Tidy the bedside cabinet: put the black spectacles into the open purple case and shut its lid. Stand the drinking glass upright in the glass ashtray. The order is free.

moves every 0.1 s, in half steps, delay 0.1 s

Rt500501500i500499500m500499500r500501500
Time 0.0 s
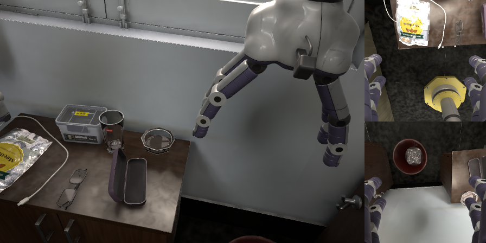C539 R545577342500600500403500524202t529383735i529616735m471616735r471384735e600512240 L393575344500600500597500476202t529617735i529383735m471383735r471617735e293509284

R482498502t500512500i500488500m500488500r500512500 L485500500
R456498505500498500500 L463500501
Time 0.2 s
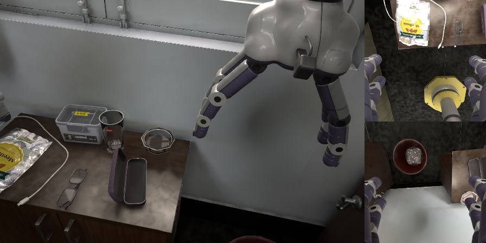C539 R544577342500600500403500525200t530387735i529613735m471613735r471387735e599512240 L393575344500600500597500476202t529617735i529383735m471383735r471617735e293509284

R422494509500496500500t500510499i500489499m500489499r500511499 L443500502
R398492511500496500500t500506499i500490499m500490499r500510499 L435500504
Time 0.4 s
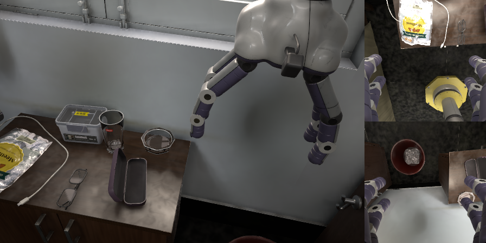C539 R536577343500600500403500523182t530396735i529604735m471604735r471396735e596511243 L387575344500600500597500476202t529617735i529383735m471383735r471617735e288510283

R386490512500496500500t500505500i500489500m500489500r500511500e442476548 L439500503
R382492513500496500500t500506500i500488500m500488500r500512500e436472547 L449500503
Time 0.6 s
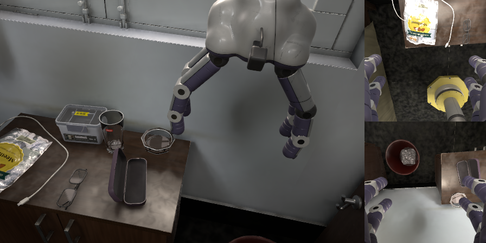C539 R524575345500600500402500522172t529399734i529597734m471597734r471403734e590509249 L380575345500600500597500476202t529617735i529383735m471383735r471617735e282511281

R384492513500494500500t500508500i500488500m500488500r500513500 L467500500
R380492514t500508500i500488500m500488500r500512500
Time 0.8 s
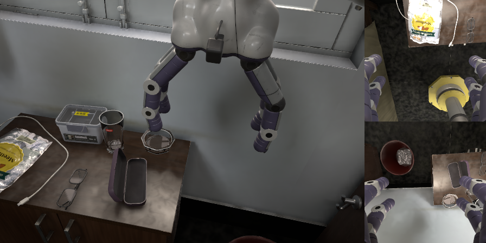C539 R512575346501600500402501520160t529404734i529589735m471589735r471411734e583506254 L376575345501600500597499476202t529617735i529383735m471383735r471617735e279511280

R382500513500494502500t500508500i500488500m500488500r500512500
R386518512t500508500i500488500m500488500r500512500
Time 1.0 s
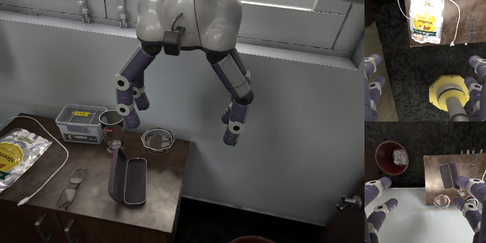C539 R500574347501600500402501519147t529409734i529582734m471582734r471418734e575504259 L376575345501600500597499476202t529617735i529383735m471383735r471617735e279511280

R394544512500496502500t500509500i500488500m500488500r500512500
R405566509500496502500t500510500i500488500m500488500r500512500
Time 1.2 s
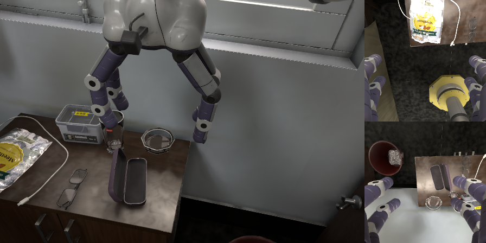C539 R488578349501600499402502518134t529415734i529575734m471575734r471426734e568505264 L376575345500600500597500476202t529617735i529383735m471383735r471617735e279511280

R412582510501494504500t500510500i500488500m500488500r500512500e456524538
R416586509t500510500i500488500m500488500r500512500
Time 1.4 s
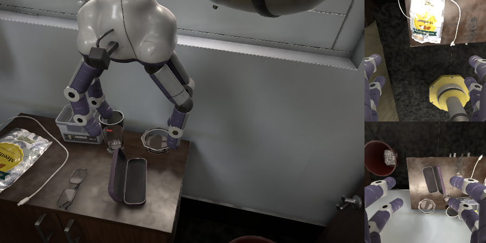C539 R479586350501600499401502516121t529421734i529567734m471567734r471433734e562507269 L376575345500600500597500476202t529617735i529383735m471383735r471617735e279511280

R418584508503496503500t500510500i500488500m500488500r500512500
R418584508t500510500i500488500m500488500r500512500
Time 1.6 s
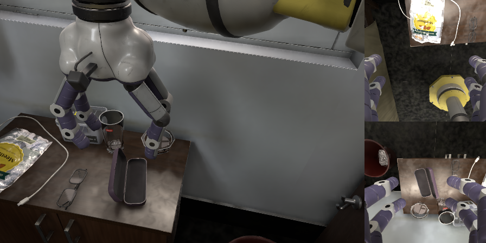C539 R470595351501600499401501515107t529428734i529560734m471560734r471440734e556510273 L376575345500600500597500476202t529617735i529383735m471383735r471617735e280511280

R418586510503496503500t500512500i500488500m500488500r500512500
R416586509t500512500i500488500m500488500r500512500
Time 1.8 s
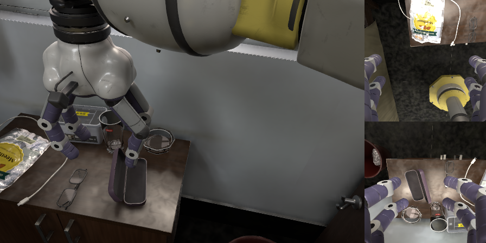C539 R461604352501600499401501513093t529434734i529553734m471553734r471447734e550514277 L376575345500600500597500476202t529617735i529383735m471383735r471617735e280511280

R416584509502496501500t500512500i500488500m500488500r500512500
R418582510502496501500t500512500i500495500m500495500r500505500
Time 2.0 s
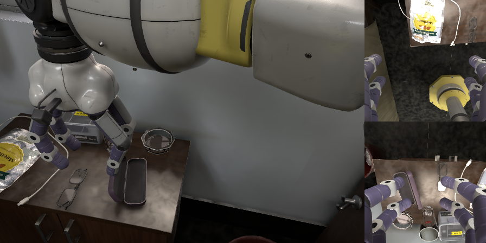C539 R452612353501600499401501512078t529442734i529546735m471546735r471454734e543518281 L376575345500600500597500476202t529617735i529383735m471383735r471617735e280511280

R432570509t500512500i500495500m500495500r500505500
R450554506503498503500t500512500
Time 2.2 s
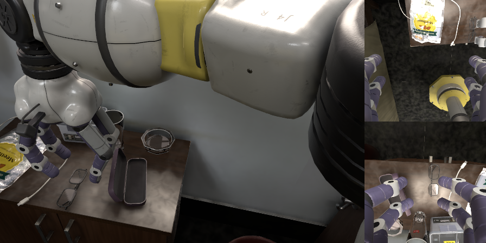C539 R444620353501600499401502511068t529450734i529543734m471543734r471457734e536522284 L376575345500600500597500476202t529617735i529383735m471383735r471617735e280511280

R470532503t500502500i500494499m500494499r500506499 L500500500
Rt500511497i500479495m500479495r500520495
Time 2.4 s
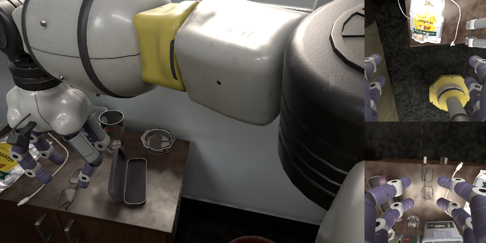C539 R440624354501600499401501511059t529456734i529541734m471541734r471459734e534524285 L376575345500600500597500476202t529617735i529383735m471383735r471617735e279511280

Rt500504499i500494499m500494499r500505499
Rt500514497i500486496m500486496r500514496
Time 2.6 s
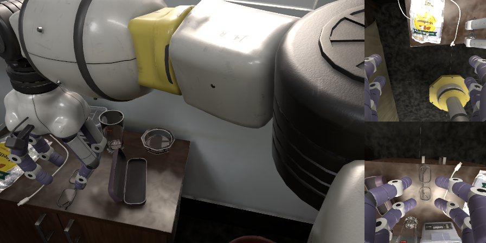C539 R440624354501600500401501511042t529461733i529529732m471529732r471471732e534524285 L376575345500600500597500476202t529617735i529383735m471383735r471617735e279511280

Rt500498502i500512503m500512503r500488503
R500518502
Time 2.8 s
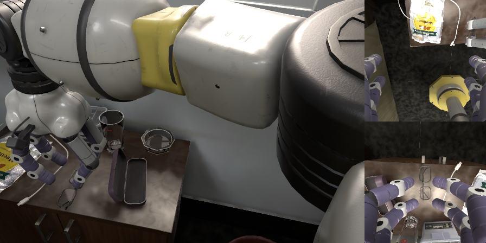C539 R440624354500600500401500511037t529465732i529528731m471528731r471472731e535524285 L376575345500600500597500476202t529617735i529383735m471383735r471617735e279511280

R500542502
R500560500
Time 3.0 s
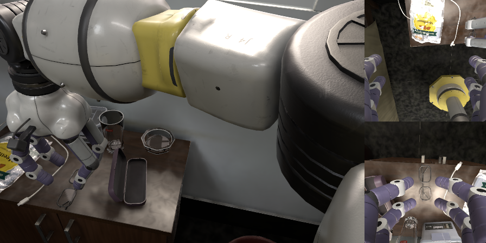C539 R440628354500600500401500511054t529460734i529539734m471539734r471460734e534526286 L376575345500600500597500476202t529617735i529383735m471383735r471617735e279511280

R500560500e498524507
R500542500e499510502
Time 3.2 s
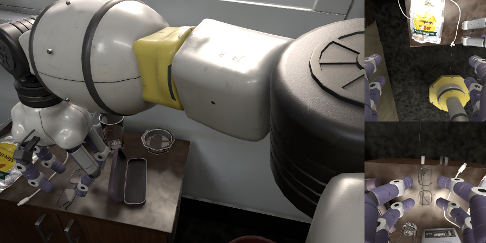C539 R440635354500600500401500511055t529459735i529540735m471540735r471459734e534529287 L376575345500600500597500476202t529617735i529383735m471383735r471617735e279511280

R500528500e500510502 L500498500
R500514500
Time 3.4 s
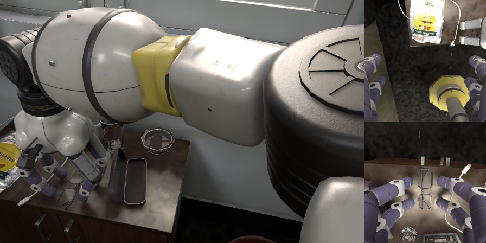C539 R440638354500600500401500511055t529459735i529540735m471540735r471459734e534530287 L376574345500600500597500476202t529617735i529383735m471383735r471617735e279511280

hold
hold
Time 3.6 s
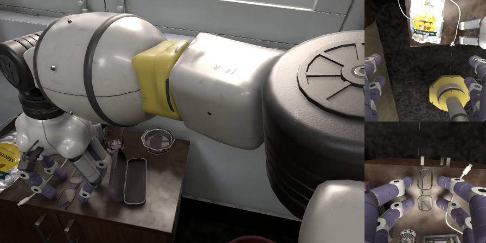C539 R440638354500600500401500511055t529459735i529540734m471540735r471459734e534531287 L376575345500600500597500476202t529617735i529383735m471383735r471617735e279511280

hold
Rt500501500i500499500m500499500r500501500
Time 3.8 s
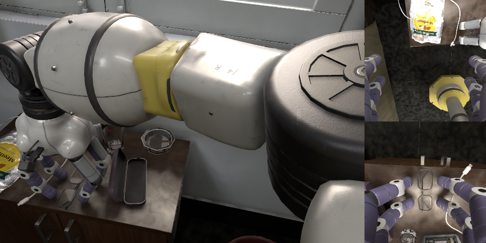C539 R440638354500600500401500511055t529459735i529540735m471540735r471459734e534531287 L376575345500600500597500476202t529617735i529383735m471383735r471617735e279511280

Rt500512500i500488500m500488500r500512500
hold
Rt500512500i500488500m500488500r500512500
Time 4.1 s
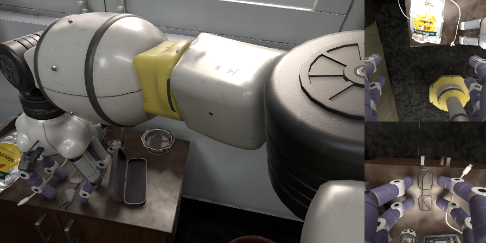C539 R440638354500600500401500511044t529466735i529535735m471535735r471464735e534531287 L376575345500600500597500476202t529617735i529383735m471383735r471617735e279511280

Rt500505500i500495500m500495500r500505500
Rt500501499i500498499m500498499r500501499
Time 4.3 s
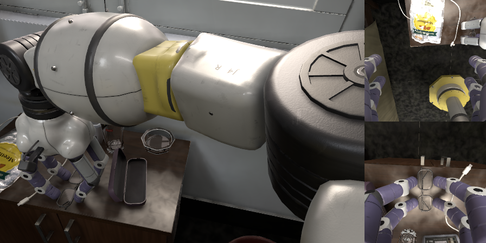C539 R440638354500600500401500511034t529471735i529531735m471530735r471470735e534531287 L376575345500600500597500476202t529617735i529383735m471383735r471617735e279511280

Rt500504498i500494498m500494498r500505498
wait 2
R500484502
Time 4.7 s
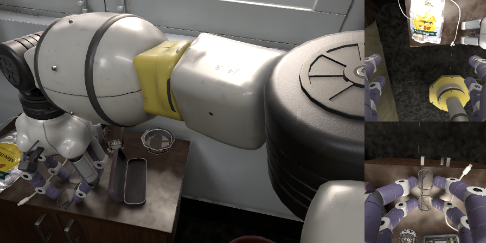C539 R440638354500600500401500511033t529471734i529530735m471529735r471470734e534531287 L376575345500600500597500476202t529617735i529383735m471383735r471617735e279511280

R502458501
R519430503500498506500
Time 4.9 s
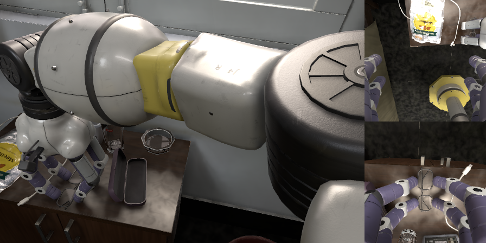C539 R440636354500600500401500511033t529471734i529530735m471529735r471470734e535529286 L376575345500600500597500476202t529617735i529383735m471383735r471617735e279511280

R543418508499494513500
R569420513499492519500
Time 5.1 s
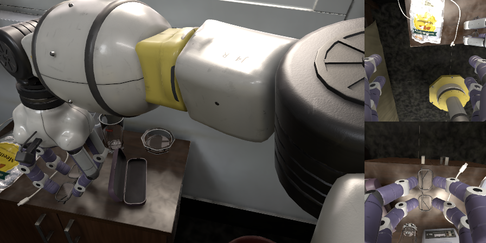C539 R442628355497600500400497509033t529471734i529530735m471529735r471470734e541526284 L376574345500600500597500476202t529617735i529383735m471383735r471617735e279511280

R578424515498490523500
R593450518498488525500
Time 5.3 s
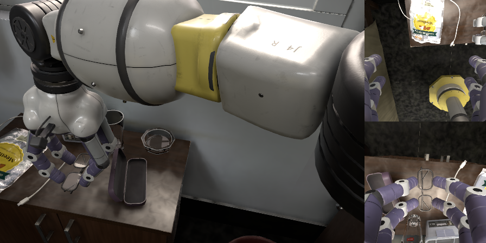C539 R449620356490600500401490506033t529471734i529530735m471529735r471470734e551525280 L376575345500600500597500476202t529617735i529383735m471383735r471617735e279511280

R601486518497488530500
R610518520498488532500
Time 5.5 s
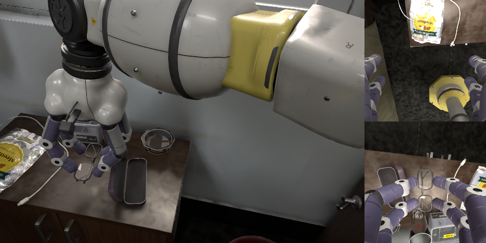C539 R458615358481598500402481501033t529471734i529530735m471529735r471470734e563529276 L376574345500600500597500476202t529617735i529383735m471383735r471617735e279511280

R608530520500488531500e602566456
R595526517501488527500e579556461
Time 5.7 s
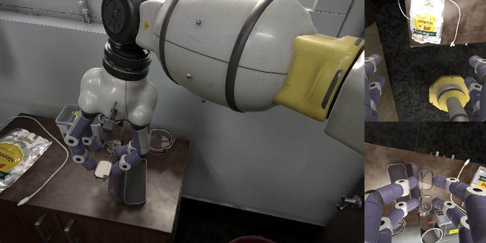C539 R469617360470595498405470497033t529471734i529530735m471529735r471470734e574536271 L376575345500600500597500476202t529617735i529383735m471383735r471617735e279512280

R573520512501492520500e556544469
R543514508499496513500e531526482
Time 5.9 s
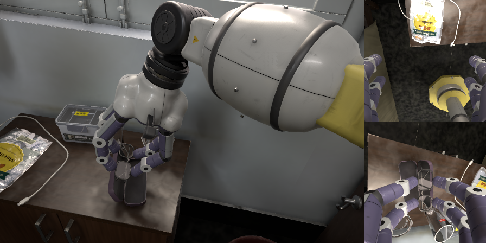C539 R478619361461592497408461492033t529471734i529530735m471529735r471470734e581542267 L376574345500600500597500476202t529617735i529383735m471383735r471617735e279511280

R519506503e511510493
hold
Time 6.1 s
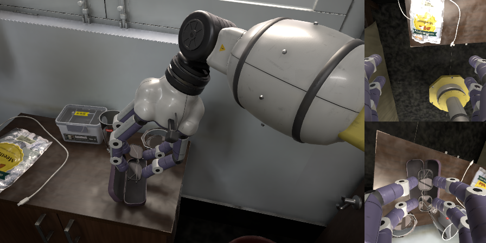C539 R482620362457590496410457491033t529471734i529530735m471529735r471470734e583543266 L376575345500600500597500476202t529617735i529383735m471383735r471617735e279511280

R498500500
hold
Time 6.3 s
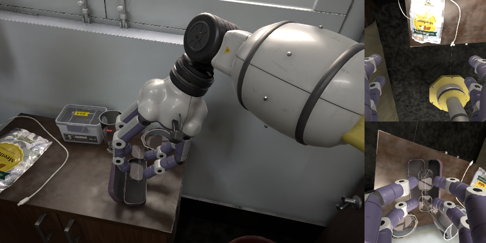C539 R482620362457590496410457491033t529471734i529530735m471529735r471470734e582543267 L376574345500600500597500476202t529617735i529383735m471383735r471617735e279511280

R500516500
R500534500
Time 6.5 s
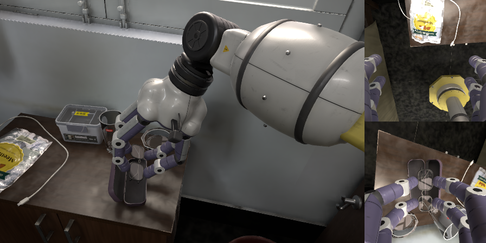C539 R482621362458590496410457492033t529471734i529530735m471529735r471470734e582543267 L376575345500600500597500476202t529617735i529383735m471383735r471617735e279511280

R500548500
R500546500
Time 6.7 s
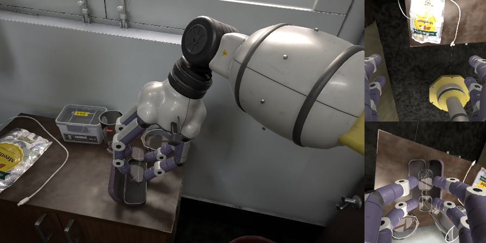C539 R482625362458591496410458492033t529471734i529530735m471529735r471470734e582546267 L376575345500600500597500476202t529617735i529383735m471383735r471617735e279511280

R500532500502500500500
R500520500
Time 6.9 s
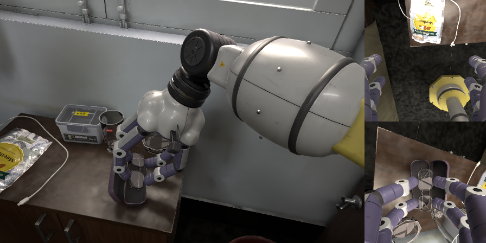C539 R482630362458591496410458492033t529471734i529530735m471529735r471470734e582547267 L376575345500600500597500476202t529617735i529383735m471383735r471617735e279511280

R500512500
hold
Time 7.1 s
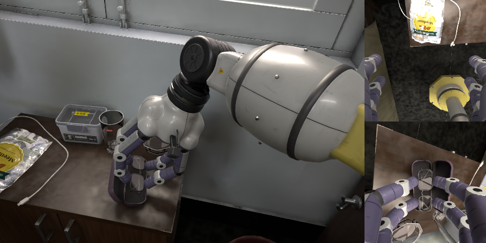C539 R482631362458591496410458491033t529471734i529530735m471529735r471470734e582548267 L376574345500600500597500476202t529617735i529383735m471383735r471617735e279511280

hold
hold
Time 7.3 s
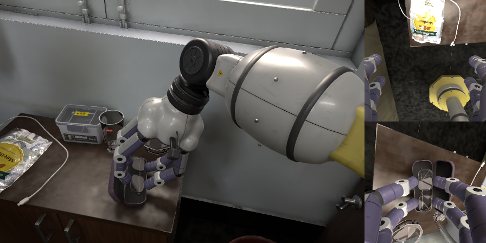C539 R482632362458591496410458491033t529471734i529530735m471529735r471470734e583548267 L376575345500600500597500476202t529617735i529383735m471383735r471617735e279511280

Rt500503499m500495498
R500498500t500502499i500497499m500498499r500502499
R500496500t500499500i500501500m500501500r500499500
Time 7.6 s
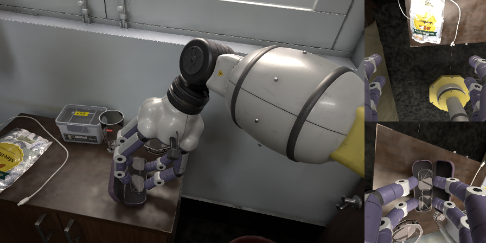C539 R482632362458591496410458491033t529471734i529530735m471529734r471470734e583548267 L376575345500600500597500476202t529617735i529383735m471383735r471617735e279511280

R500488500t500498500i500503500m500502500r500498500
R500482500t500496500i500505500m500504500r500496500
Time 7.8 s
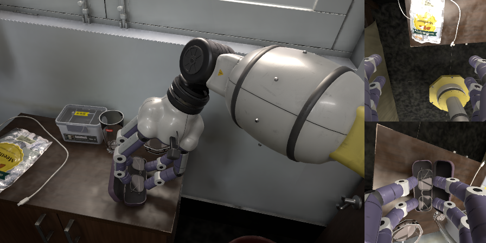C539 R482631362458591496410458491035t529470735i529531735m471530735r471469734e583548267 L376575345500600500597500476202t529617735i529383735m471383735r471617735e279511280

R500472500499500502500t500488500i500511500m500512500r500488500
R502470500499498504500t500478500i500521500m500523500r500478500
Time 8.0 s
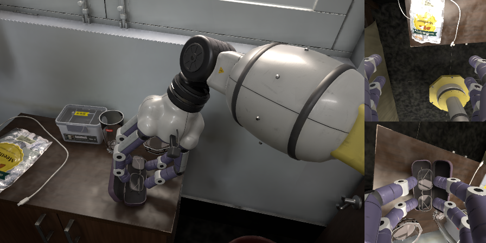C539 R482629362458591496410458491041t529467735i529534735m471532735r471467734e583547267 L376575345500600500597500476202t529617735i529383735m471383735r471617735e279511280

R504474501t500469500i500530500m500531500r500469500
R502484501t500475500i500526500m500526500r500475500
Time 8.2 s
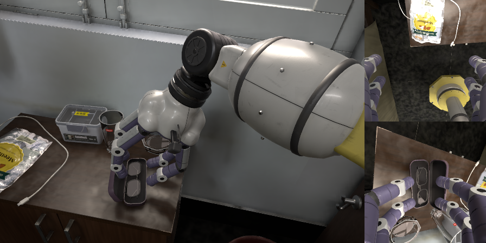C539 R482626362456590496411456491068t529452735i529546735m471546735r471453735e583546266 L376575345500600500597500476202t529617735i529383735m471383735r471617735e279511280

R494492501500500498500
R484498500499500496500r500494500
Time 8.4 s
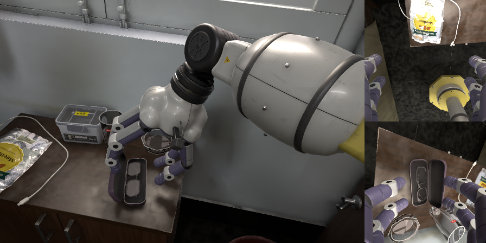C539 R482624362456590496411456491103t529435735i529564735m471564735r471436735e583546267 L376575345500600500597500476202t529617735i529383735m471383735r471617735e279511280

R477500498500500494500
R472504497
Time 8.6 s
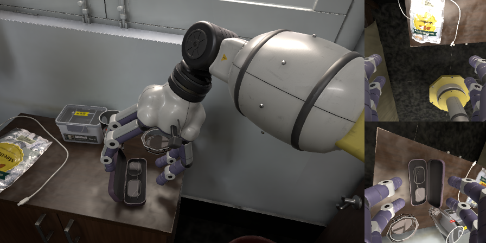C539 R480624362458591496410458491109t529433735i529567735m471567735r471433735e581545268 L376575345500600500597500476202t529617735i529383735m471383735r471617735e279511280

R477510498
R483518498
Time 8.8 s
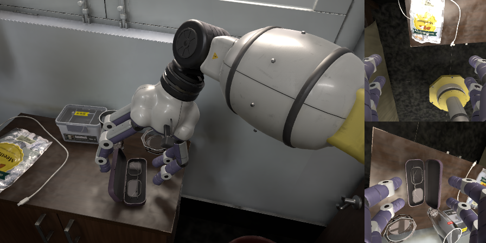C539 R478625362459591496409459491109t529433735i529567735m471567735r471433735e580544269 L376575345500600500597500476202t529617735i529383735m471383735r471617735e279511280

R494522500500500500500
R500526500
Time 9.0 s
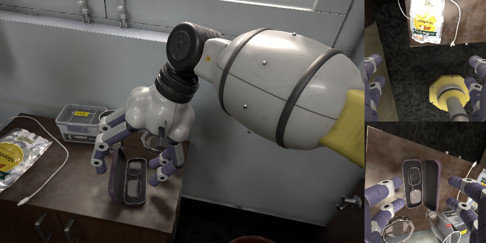C539 R476627361460591496409459491109t529433735i529567735m471567735r471433735e579545269 L376575345500600500597500476202t529617735i529383735m471383735r471617735e279511280

R502524500
R502518500
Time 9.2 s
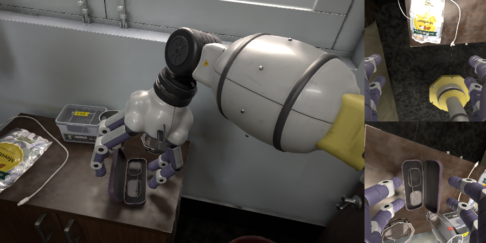C539 R476630361460591496409459491109t529433735i529567735m471567735r471433735e579547269 L376575345500600500597500476202t529617735i529383735m471383735r471617735e279511280

R500506500
hold
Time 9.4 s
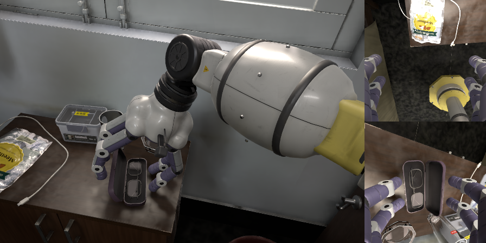C539 R476631361459591496409459491109t529433735i529567735m471567735r471433735e579547269 L376575345500600500597500476202t529617735i529383735m471383735r471617735e279511280

hold
hold
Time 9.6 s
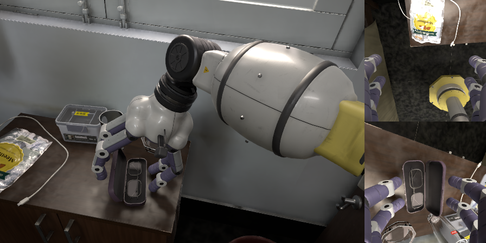C539 R476631361459591496409459491109t529433735i529567735m471567735r471433735e579547269 L376575345500600500597500476202t529617735i529383735m471383735r471617735e279511280

R506500500500502506500t500512500i500488500m500488500r500512500
R513500501499502513500
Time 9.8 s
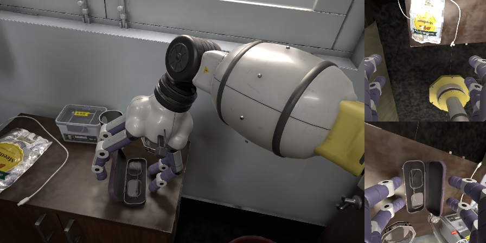C539 R476631361458591496410458491105t529435735i529566735m471565735r471435735e580548269 L376575345500600500597500476202t529617735i529383735m471383735r471617735e279511280

R519502501498500517500t500512500i500488500m500488500r500512500
R516504500498500517500t500501499i500497499m500498499r500502499
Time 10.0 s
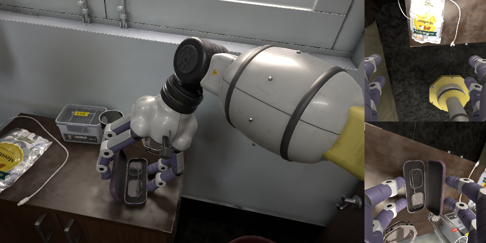C539 R478631362453588496412453491091t529443735i529560735m471559735r471442735e583550267 L376575345500600500597500476202t529617735i529383735m471383735r471617735e279511280

R516508500499500513500t500504499i500492499m500492499r500506499
R515510500498500509500t500507499i500485498m500486498r500511498
